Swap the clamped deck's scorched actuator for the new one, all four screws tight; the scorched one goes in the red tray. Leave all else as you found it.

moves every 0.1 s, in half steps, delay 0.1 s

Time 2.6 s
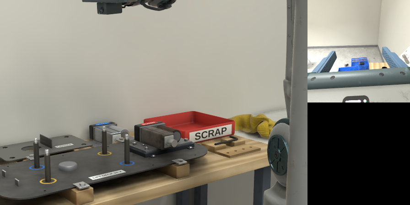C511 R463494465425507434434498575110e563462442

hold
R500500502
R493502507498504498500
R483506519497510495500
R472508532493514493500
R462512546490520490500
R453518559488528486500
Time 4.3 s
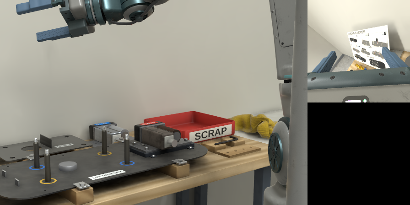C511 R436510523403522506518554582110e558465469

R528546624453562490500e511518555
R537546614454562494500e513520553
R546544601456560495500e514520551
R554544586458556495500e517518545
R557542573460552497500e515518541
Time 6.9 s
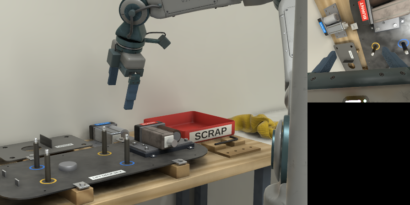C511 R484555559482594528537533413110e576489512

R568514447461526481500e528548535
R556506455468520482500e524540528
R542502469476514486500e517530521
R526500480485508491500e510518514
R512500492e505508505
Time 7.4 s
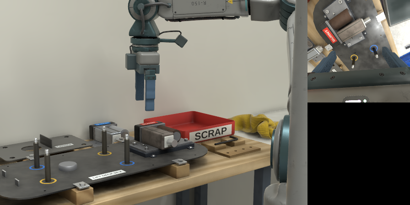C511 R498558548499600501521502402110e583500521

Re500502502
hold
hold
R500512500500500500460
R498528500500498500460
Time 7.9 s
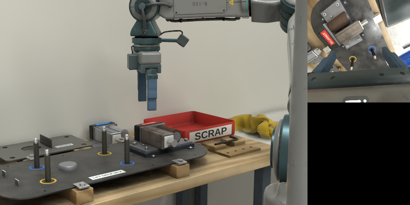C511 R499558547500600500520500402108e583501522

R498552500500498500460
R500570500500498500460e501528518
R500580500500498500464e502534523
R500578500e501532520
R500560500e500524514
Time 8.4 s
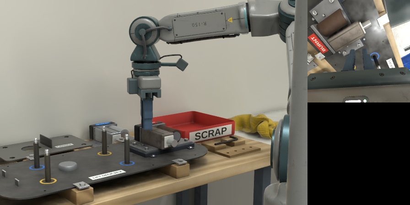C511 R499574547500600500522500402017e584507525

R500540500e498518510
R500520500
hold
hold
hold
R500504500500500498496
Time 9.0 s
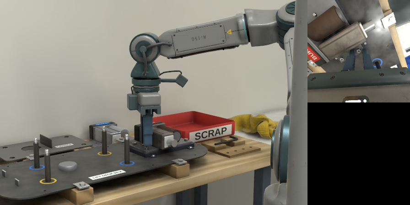C511 R499582547500600500522500402017e584511528

R500510500
R500512500
R502510500
R500506500
R500504500500500500487
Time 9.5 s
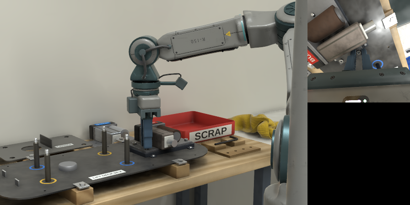C511 R499584547501600500522500402013e583511528

hold
R500502500500492500500
R500502500500450500500e506522511
R500502500500404502500
R500502498498382502500e511544520
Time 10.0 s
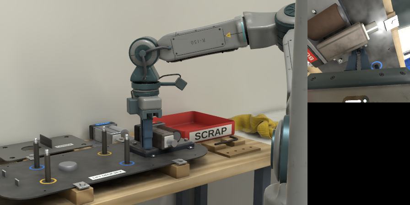C511 R499584548501600500536500407008e584513529

R500502498500378500500
R500502498500376500500e505542517
R500502498500374500500e503548519
R500502498498374500500
R500502498498376500500e502540514
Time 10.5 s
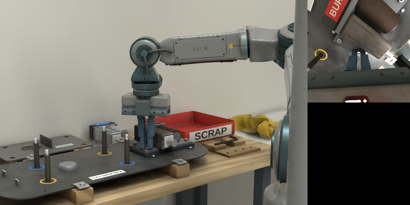C511 R499584548500600501599500489008e586523533

R500502498498376500500
R500502498498376502500e502542513
R500502498498376502500
R500502498500376502500e498536510
R500502498500376500500
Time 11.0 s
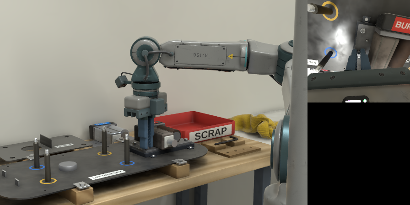C511 R499584548500600500553500585008e586533536

R500502498500374500500e497530508
R500502498498374500500
R500502498498376500500e498506502
R500502498498376500500
R500502498500376502500
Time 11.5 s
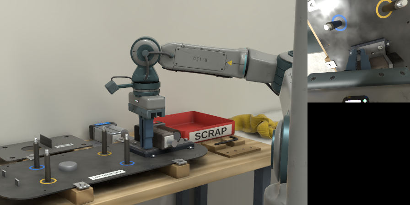C511 R499584548500600500446500584008e585538538

R500502498500376502500e500500500
R500502498500376500500
R500502498498376500500
R500502498498376500500e500492498
R500502498500376500500
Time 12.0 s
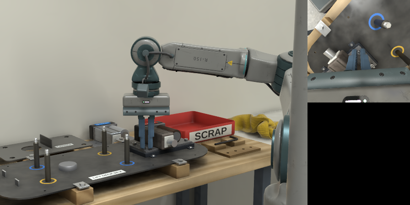C511 R499584548500600500401500488008e585539538

R500502498500376500500
R500502498498376500500
R500502498498394500500e497524506
R500502498500476500500
R500502498500566500510e502494498
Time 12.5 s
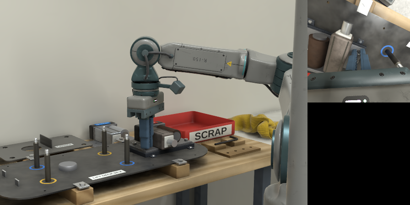C511 R499584548500600500464500407008e585540538

R498502498500614500505
R502502500498624500500e503478494
R502500500500624500500
R500500500500624500500e503472492
R500498500500624500500
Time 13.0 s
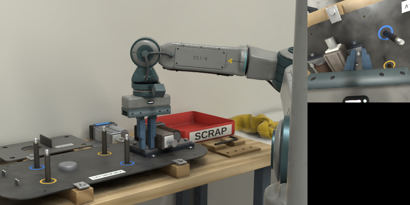C511 R499584547500600500406500467013e586535537

R500498500500624500500e504470490
R500498500500622500500
R500500502500622500500e500464488
R500500502500624500500e498464487
R500500500500624500500
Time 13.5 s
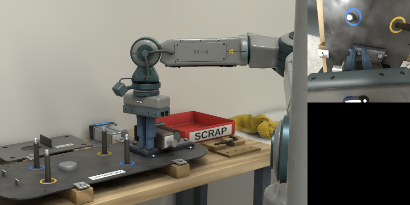C511 R499584547500600500430500571013e586526534

R500498500500622500500e496462485
R502498500500622498500
R502500500500624498500e493460483
R500500500500624500500
R500500500500622500500e491460480
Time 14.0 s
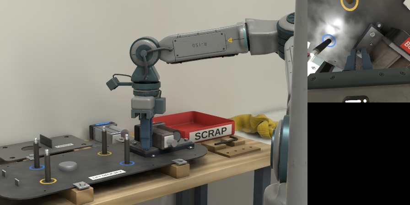C511 R499584547500600500534500594013e585516530

R500498500500622500500
R500498500500624500500e486456475
R500498500500624500500
R500500502500622498500e480456474
R502500500500622498500
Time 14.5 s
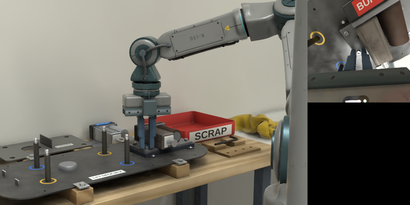C511 R499584547500600500600500510012e581504524

R500500500500622500500e476458472
R500498500500622500500
R500498500500622498500e471462469
R500498500500616498500
R500500500500574500500
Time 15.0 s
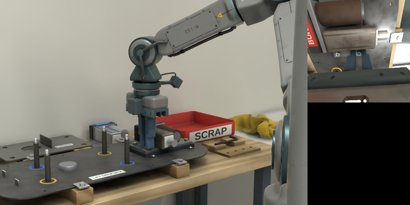C511 R499584548500600500552500415013e574493516

hold
R502500500500504500500
hold
hold
R500500500500498500487
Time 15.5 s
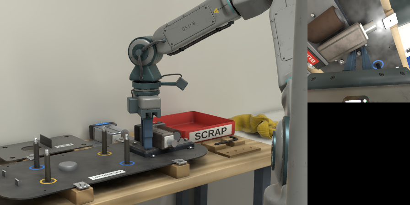C511 R499584548500600500522500402013e572490513

hold
R500500500500500500500
hold
R500500500500492500500
R500502500500450500500
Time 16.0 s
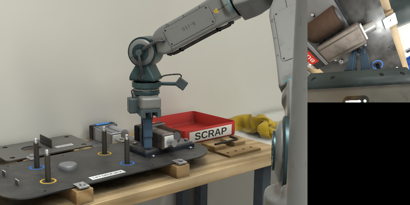C511 R499584547500600500522500402008e572490513

R500502500500406500500e526532529
R500502500500382500500
R500502500500378500500
R500502500500376500500e529546533
R500502500498376500500
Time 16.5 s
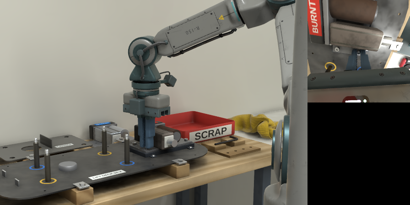C511 R499584547501600501585500447008e577497519

R500502498498376502500
R500502498500376502500e524548528
R500502498500376502500
R500502498500376500500e516550527
R500502498500376500500
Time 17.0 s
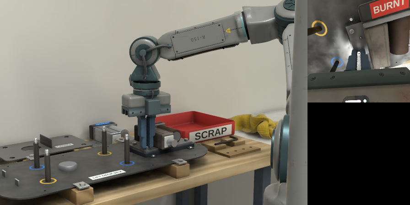C511 R499583548500600501584500554008e583509527

R502504498498376500500e510548522
R502504498498378500500
R502504498500378500500e507548519
R500504498500376500500
R500504498498376500500
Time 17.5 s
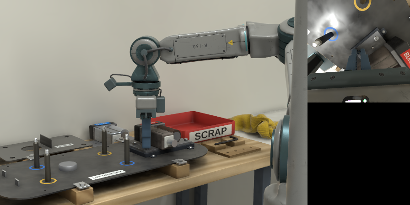C511 R499583548500600501488499599008e586521532

R500504498498376500500e504542515
R500504498498376500500
R500504498498376500500e500542514
R500504498500376500500
R500504498500376502500e498536510
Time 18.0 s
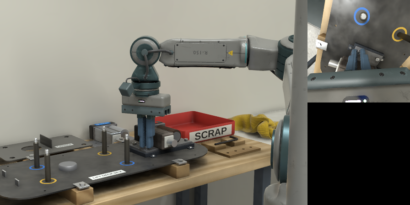C511 R499583548500600500405500532008e586530536

R500504498498376500500
R500504498498376500500e494534509
R500504498500376500500
R500504498500376502500e497532508
R500504498500392500500
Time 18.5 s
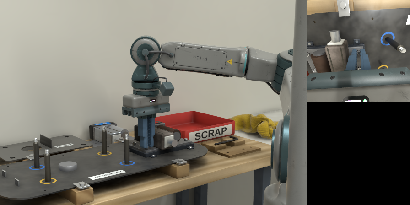C511 R499583548500600500430500428008e585538538

R500504498498476500500
R500504498498566498510e500490498
R500504498500614498505
R500504500500624500500e503478494
R502500500500624500500
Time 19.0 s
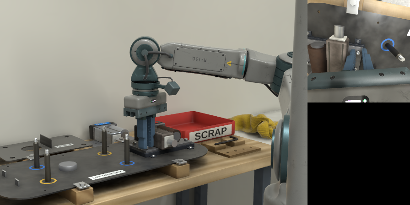C511 R499584547501600500429500429013e585538538

R498500500500624500500e503474492
R498500500500624500500
R500500500500622500500e501472492
R502498500500622500500
R500500500500624500500e500468490
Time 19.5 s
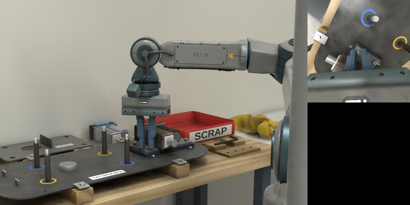C511 R499584547500600500406500534013e586531536

R500500500500624500500
R500500500500622500500e498466487
R502498500500622500500
R500498500500624500500
R500498500500624500500e493458483
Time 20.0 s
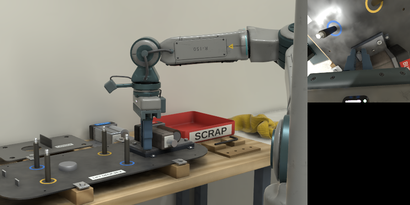C511 R499584547500600500489500599013e586521532

R500500500500622500500
R502500502500622500500e489460480
R500498500500624498500
R500498500500624500500e484456477
R500500500500622500500
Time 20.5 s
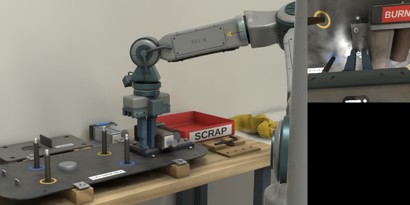C511 R499584548500600500585500552013e583509527

R500500500500622500500e482458475
R502498500500622498500
R502498500500624500500e476458472
R500500500500624500500
R500500500500622500500
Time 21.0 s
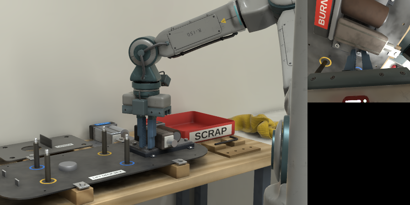C511 R499584548500600500584500446013e578498520

R500498500500606500487e474468473
R500498498500522500500
R500500500500432500500
R500500500500386500500e527540533
R500500500500378500500
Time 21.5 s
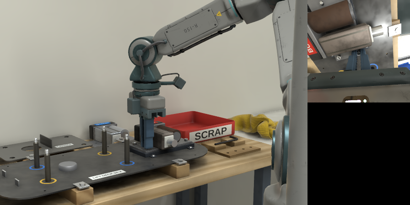C511 R499584547500600500554500416008e575493516

R500500498500378500500
R500500498500378500500e525548531
R500500498498376500500
R500500498498376500500
R500500498498376500500e518548527
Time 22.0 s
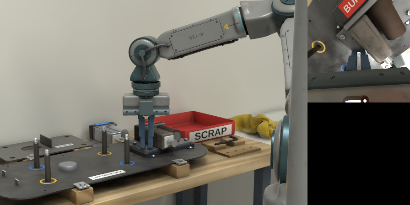C511 R499584548500600501599500512008e581505525

R500500498500378502500
R502500498498378502500
R502500498500376500500e508548522
R502502498500376500500
R502502498498378500500
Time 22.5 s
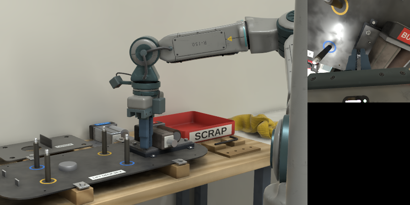C511 R499584548500600501532500595008e585517531

R502502498498378500500e505544517
R502502498500378500500
R502502498500376500500e502540514
R502502498500376500500
R502502500498378500500e498536512
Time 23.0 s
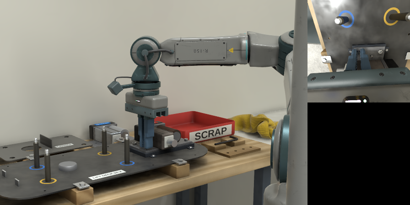C511 R499583547499600500428499570008e586528535

R500502500498378500500
R500502500500376500500e496534510
R500502500500376500500
R500502500500378500500e497532508
R500502500500378500500
